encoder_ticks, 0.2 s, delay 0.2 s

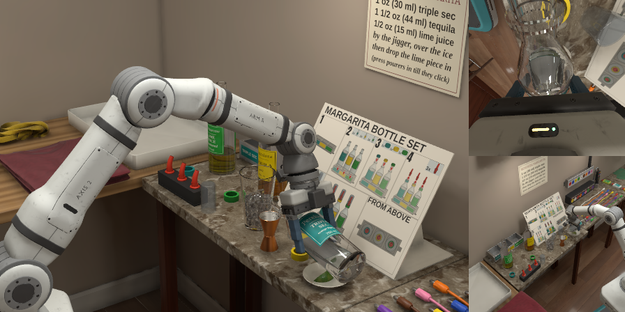R joints -9 36 83 -23 61 97, 680 17 90, 9 -33 -94, 97 23 1, 77. Torso joints 398. Base. Camera 23 -1228 865, 33 86 -38, 93 -36 0
1949,2458,2996,1785,2737,3152,77,398,0,0,2048

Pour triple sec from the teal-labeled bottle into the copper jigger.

1927,2458,3004,1711,2750,3208,68,398,0,0,2048
